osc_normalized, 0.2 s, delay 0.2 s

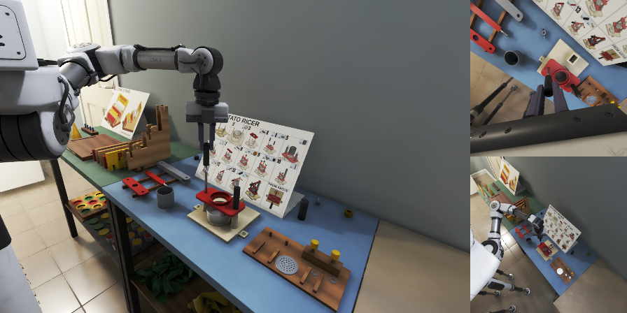R 581 -143 237, 0 0 -100, 59 -81 0, 17. Base. Camera 66 -458 456, 85 37 -38, 42 -91 6

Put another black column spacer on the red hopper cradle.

[0.001, 0.000, -0.050, 0.000, 0.000, 0.000, 1.00, 0.000, 0.000, 0.000]
